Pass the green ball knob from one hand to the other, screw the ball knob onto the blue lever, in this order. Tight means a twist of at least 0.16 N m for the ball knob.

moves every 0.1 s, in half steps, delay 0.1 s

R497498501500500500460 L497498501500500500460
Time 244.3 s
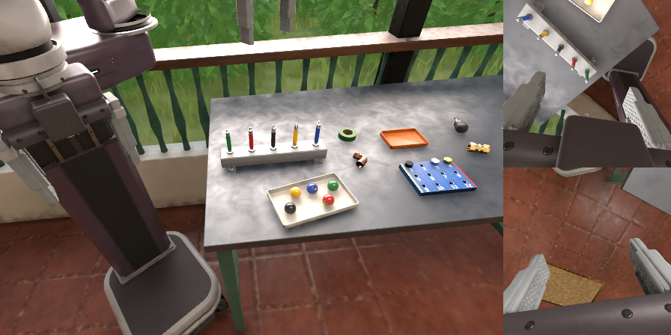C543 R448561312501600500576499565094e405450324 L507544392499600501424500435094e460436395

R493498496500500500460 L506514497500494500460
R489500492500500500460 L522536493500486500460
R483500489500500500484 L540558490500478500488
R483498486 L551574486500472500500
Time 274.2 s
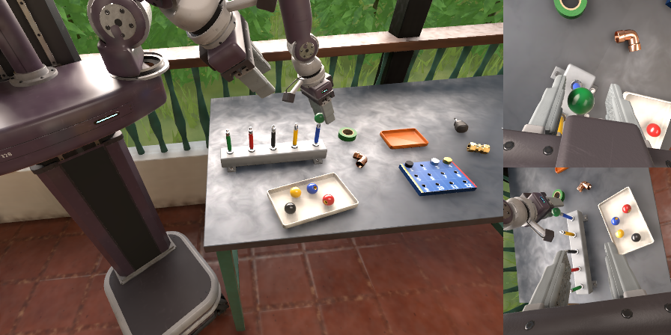C543 R506554364552577537510538408041e416474339 L551613424534594507539493408049e503495412

L486504497490486531500
L487504495490488527500
L488502496493492521500
L492500498495494518500
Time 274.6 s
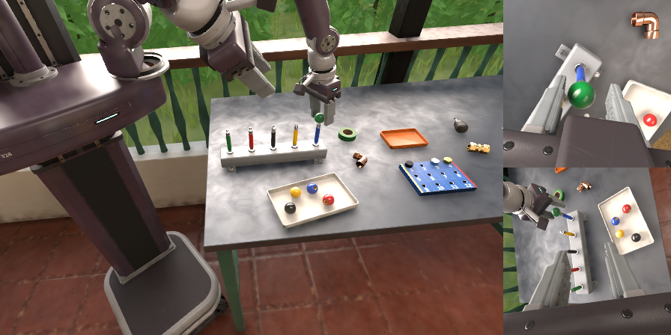C543 R506554364552577537510538408041e416473339 L548614423511599503549497413049e505498412

L495500497496494512500
L496498498497496505500
L496498500
hold
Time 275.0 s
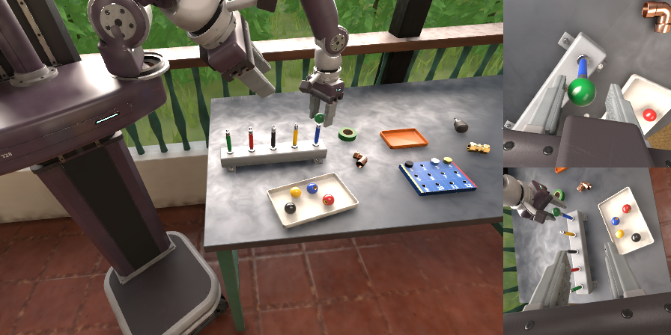C543 R506554364552577537510538408041e416473339 L548614422501600500553499415049e506501413

hold
L496502507
L496506512502500501480
L497504510
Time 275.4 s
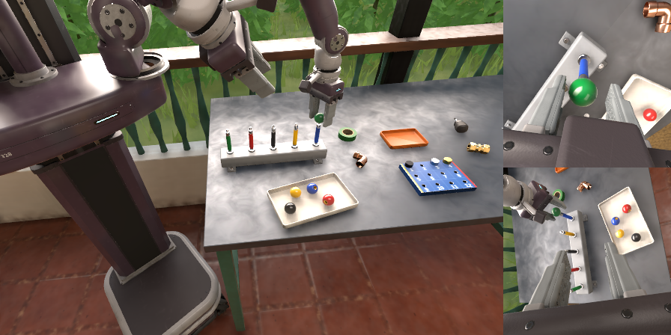C543 R506554364552577537510538408041e416473339 L547615423501600500553499415049e506501413

hold
L496498503500500500497
L496498503500508500500
L497498501500546500500
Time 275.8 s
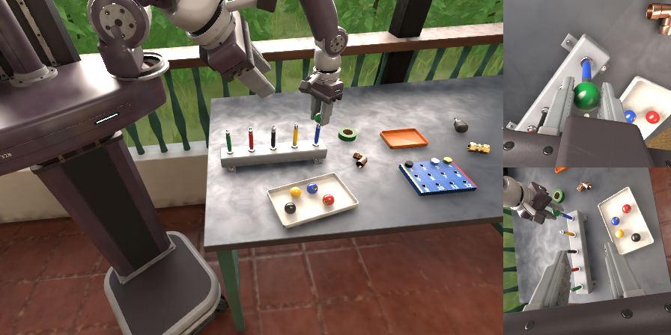C543 R506554364552577537510538408041e416473339 L547615424500600500553500415031e507502414

L497498501500586500500
L496498503503602499500
L496498503503606499500
L496498503500608500500
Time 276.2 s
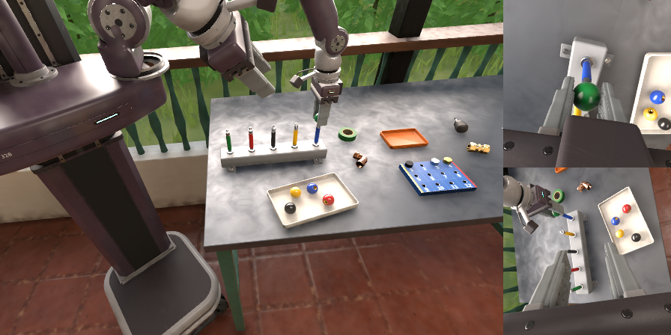C543 R506554364552577537510538408041e416473339 L547615424500600500502500400031e507502413

L498498504500608500500
L497498505503606499500
L497498505503606499500
L497498505501606498500
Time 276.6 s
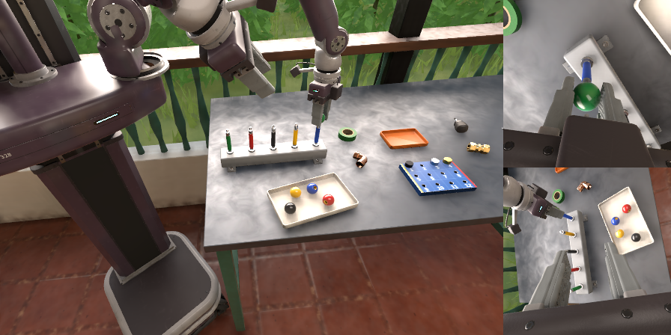C543 R506554364552577537510538408041e416473339 L547615423500600500429500430031e507502413

L497498505501608498500
R497498501 L499498506503608499500
L500498504503608499500
L500498504501608498500
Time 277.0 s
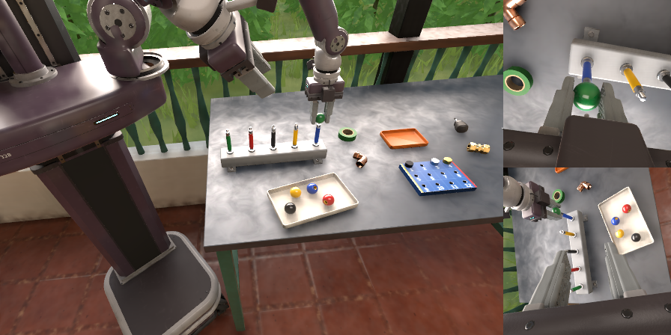C543 R506554364552577537510538408041e416474339 L547616423499600500400499503031e507502413

L500498504501606498500
L500498504502604496500
L500498504502592496508
L500498504501516498500
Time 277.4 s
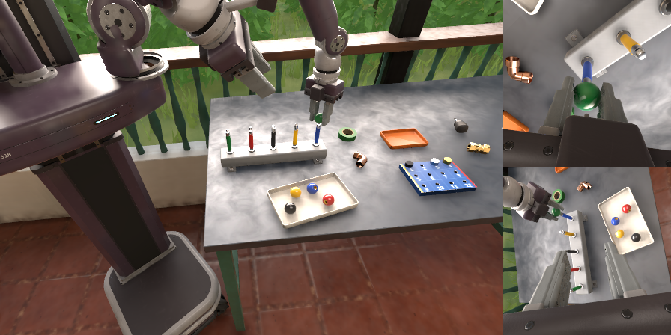C543 R506554364552577537510538408041e417474339 L547616423500600500433500574031e506502413

L498498504500434500500
L497496501500398500500
R496498500 L498496499500390500500
L496498498500390500500
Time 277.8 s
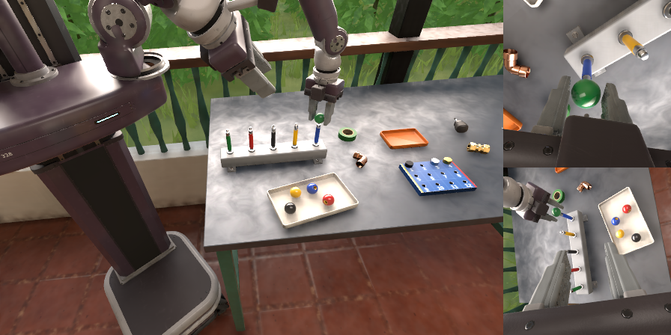C543 R506554364552577537510538408041e417474339 L547616424500600500416500554039e506502414

L496498498500392500500
L497498501498392499500
L497498501498392499500
L497496501499390502500
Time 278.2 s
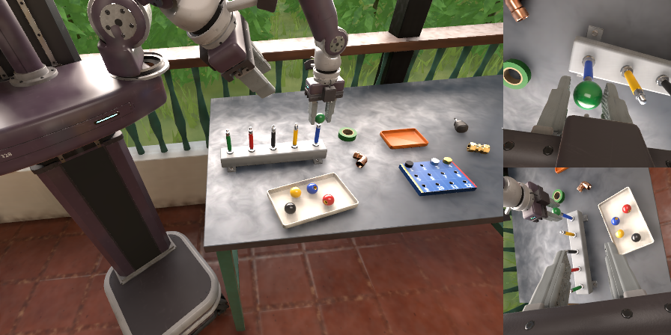C543 R506554364552577537510538408041e416474339 L547616424501600500403501474039e506502413

L498496499499390502500
L498498499500390500500
L496498500498392499500
Re502504501 L497496501498392499500e507498504
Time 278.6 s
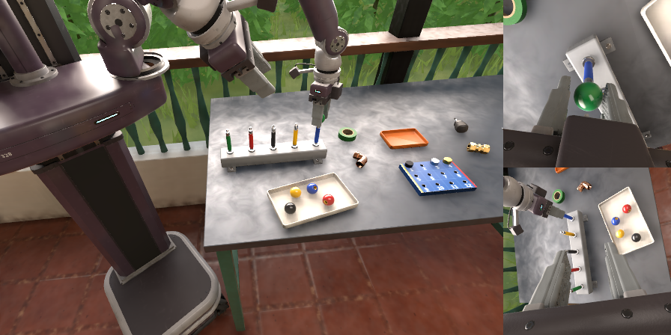C543 R506554364552577537510538408041e416474339 L547616424500600501455500411039e506503413

R496498500 L497496501500392500500
L496500500500390500500
L498498499498392499500
L498496499498392499500
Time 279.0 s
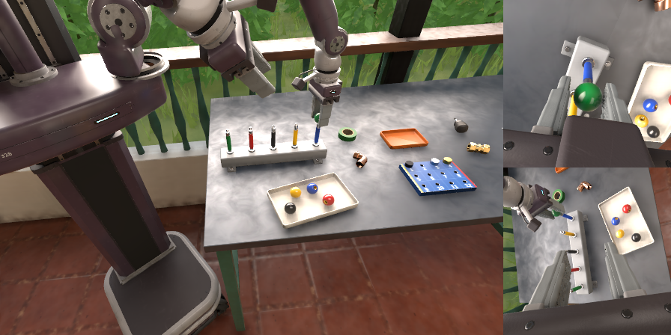C543 R506554364552577537510538408041e416474339 L547616424500600501536501407039e507502413

L497496501498392499500
L497498501498392499500
L496498500497390501500
L496498500499390502500
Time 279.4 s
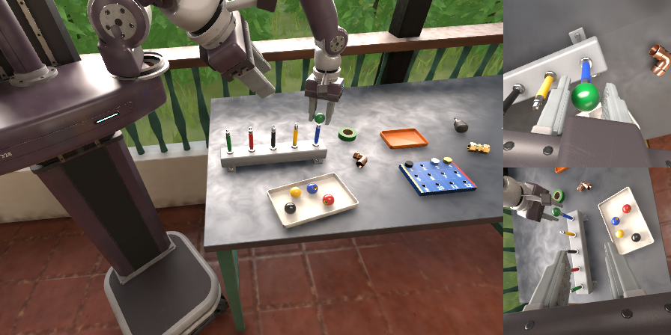C543 R506554364552577537510538408041e416474339 L547615424501600500593500463039e507502414

L497498501500392500500
L498498499500394500500
L498498499498392499500
L497498501498392499500
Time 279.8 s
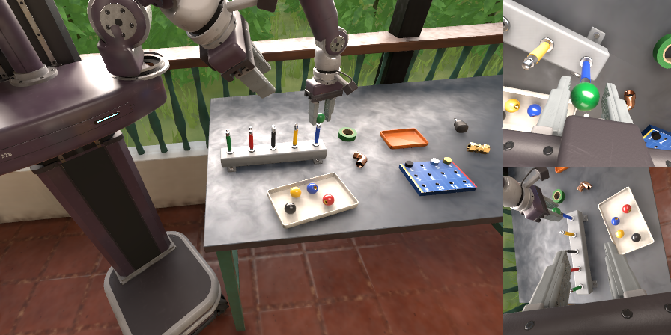C543 R506554364552577537510538408041e416474339 L547616424500600500590500544039e507502413

L497496501500390500500
L497496501500390500500
L497498501500400500500
L497498501500438500500
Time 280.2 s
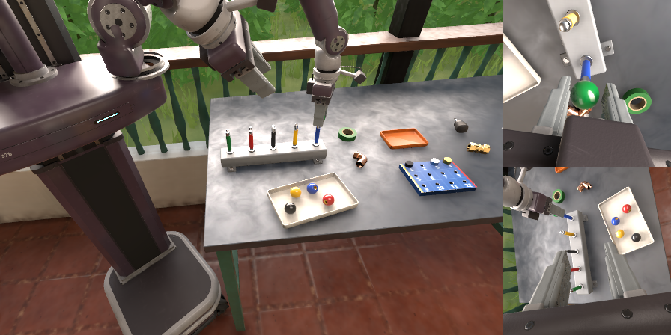C543 R506554364552577537510538408041e416474339 L547616424500600500527500596039e507502414

hold
hold
hold
L496498498501546498490
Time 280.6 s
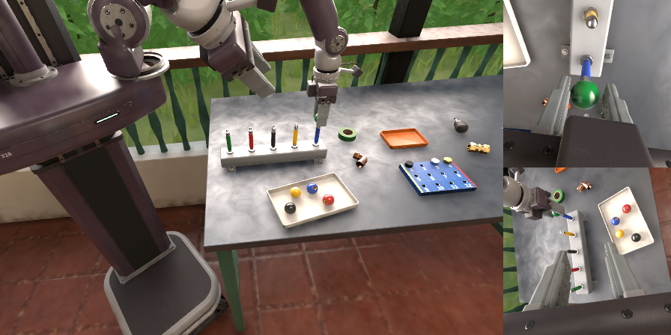C543 R506554364552577537510538408041e416474339 L547616424500600500500500600039e507502414

L498498499501592498500
L498496504500608500500
L498496504500610500500
L498496504501610498497
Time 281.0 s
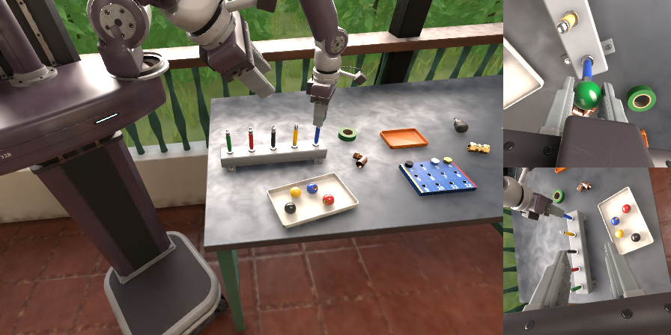C543 R506554364552577537510538408041e416474339 L547616423500600500552500585031e507502413

L498496504501608498500
L498496504503610499500
L500496504503610499500
L500496504501610498500
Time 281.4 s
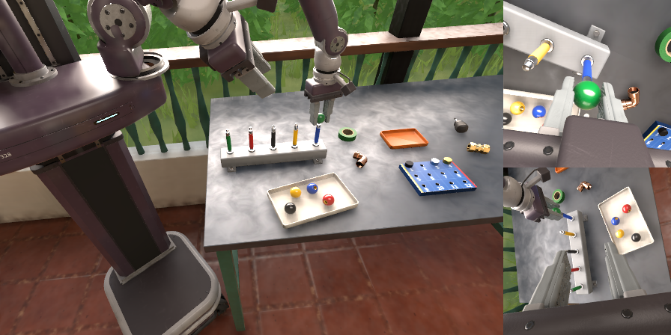C543 R506554364552577537510538408041e416474339 L547616423500600500598500519031e506502413

L500496504501610498500
L500496504501608498500
L500496504503608499500
L500496504503608499500
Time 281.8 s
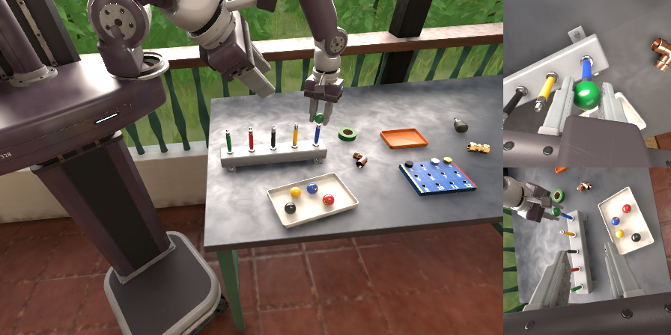C543 R506554364552577537510538408041e416474339 L547616423500600500580500440031e506502414

L498496504501610498500
L498496504501610498500
L498496504503610499500
L498496504503608499500
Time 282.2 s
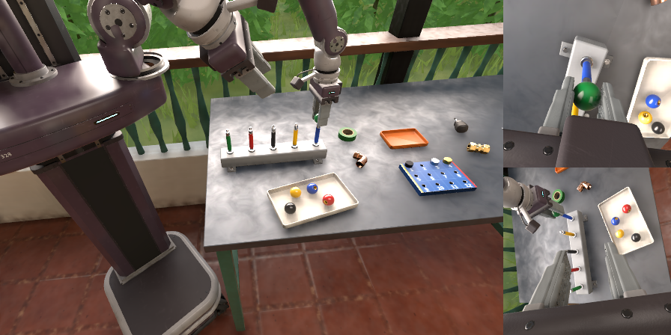C543 R506554364552577537510538408041e416474339 L547616424500600500509500400031e506502414

L498496504503608499500
L498496504503608499500
L498496504503610499500
Re502504501 L498496504503610499500e508498502
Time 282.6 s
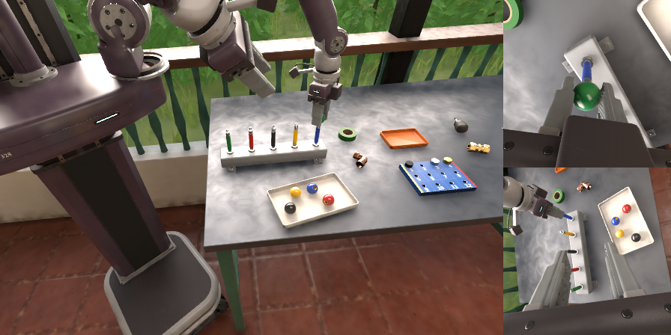C543 R506554364552577537510538408041e416474339 L547616423500600500433500426031e506502413

L500496504501610498500
L500496504501610498500
L500496504503610499500
L500496504503610499500
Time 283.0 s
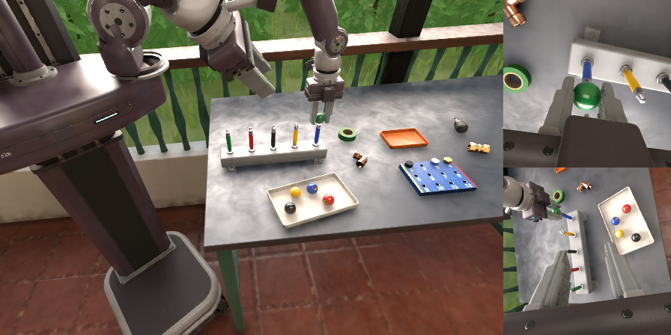C543 R506554364552577537510538408041e416474339 L547616423500600499400500500031e507502414

L500496504501610498500
L500496504501608498500
L500496504502594496508
L500496504501518498500
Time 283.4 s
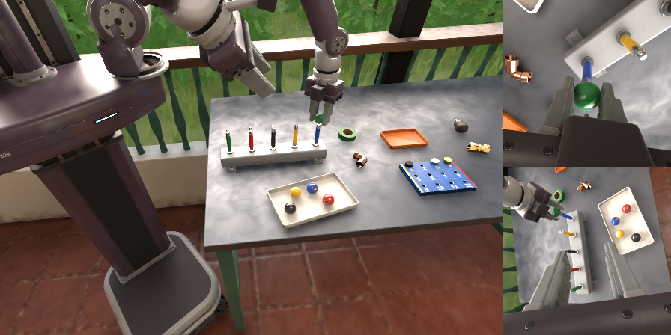C543 R506554364552577537510538408041e416474339 L547616424499600500432500574031e507502414

L497496501500434500500
L498496499500396500500
L498498499500392500500
L496498500498390499500
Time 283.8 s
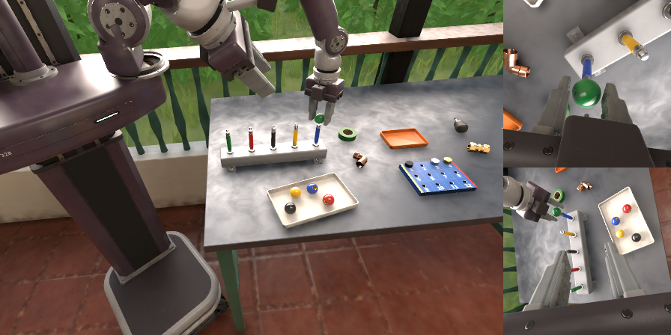C543 R506554365552577537510538408041e416474339 L547616424500600500415500553039e507502414

L496498500498390499500
L497498501500392500500
L497496501500392500500
L498496499500392500500
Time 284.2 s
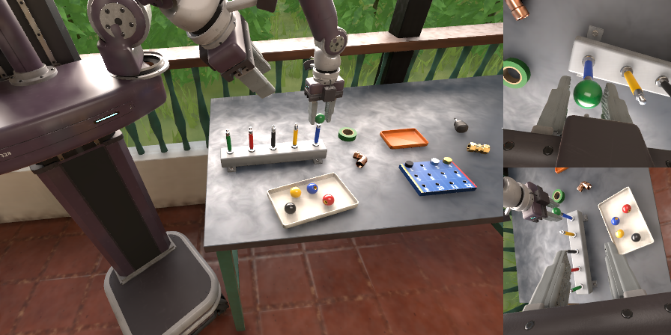C543 R506554364552577537510538408041e416474339 L547616424500600500404500473039e507502414

L498498499497392501500
L497498501497392501500
L497498501500390500500
L497496501500392500500
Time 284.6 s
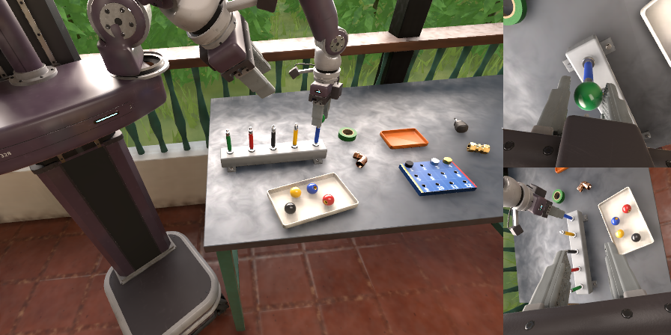C543 R506554364552577537510538408041e416474339 L547616424500600500455500411039e507502414

L496496498498392499500
L496498500498392499500
L497498501499392502500
L497498501499390502500
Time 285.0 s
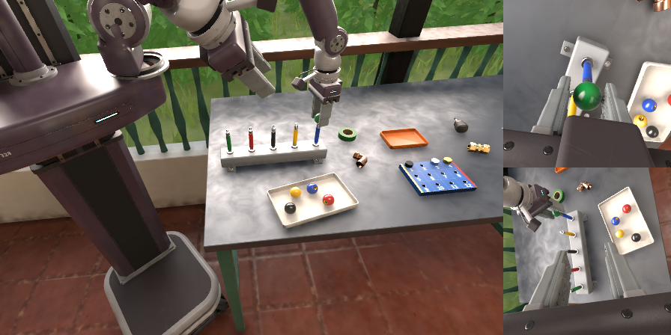C543 R506554364552577537510538408041e416474339 L547616424500600500536500407039e506502413

L498498499498392499500
L498498499499392497500
L497496501500392500500
L496496500500392500500
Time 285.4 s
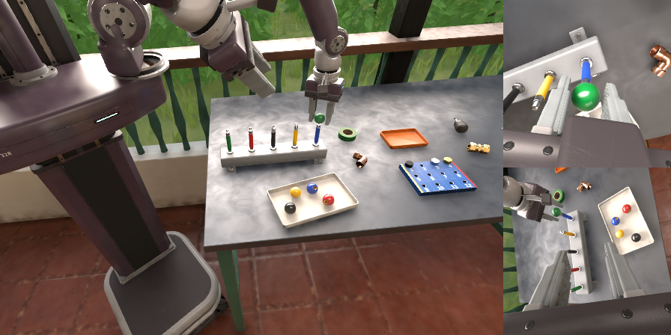C543 R506554364552577537510538408041e416474339 L547616424500600500593500464039e506502413

L497498501498392499500
L497498501498392499500
L497498501500392500500
L496498498500390500500
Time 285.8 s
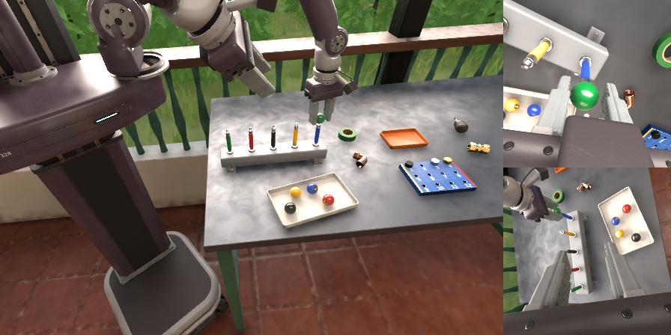C543 R506554364552577537510538408041e416474339 L547616424500600500590500544039e506502414

L496498498498390499500
L497496501498392499500
L497496501500398500500
L497498501500436500500
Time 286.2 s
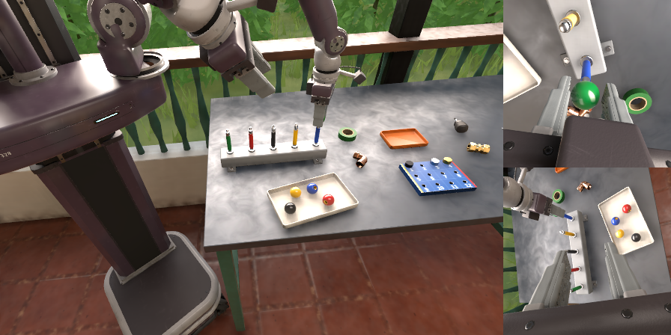C543 R506554364552577537510538408041e416474339 L547616424500600500528500596039e506502414

hold
L498496499500498500500
L498496499
hold
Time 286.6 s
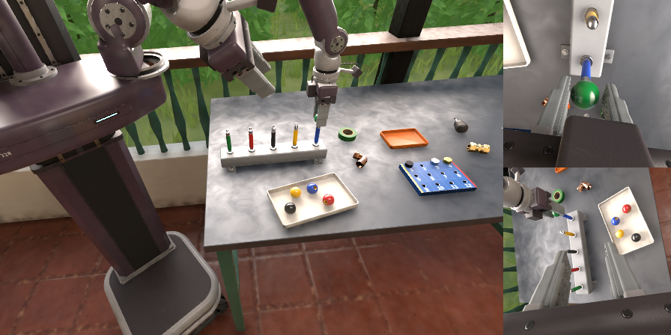C543 R506554364552577537510538408041e416474339 L547616424500600500500500600039e506502413

L497498501500508500490
L497498501500546500500
L497498501501588498500
L497498501501604498500
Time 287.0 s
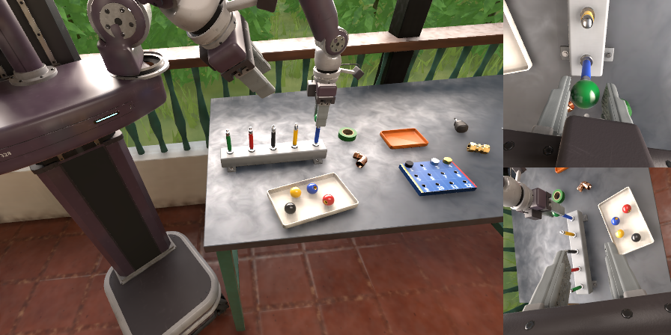C543 R506554364552577537510538408041e416474339 L547616424500600500515500599039e506503413

L497496501500608500500
L497496501500608500500
L501496503501608498500
L499496502501610498500
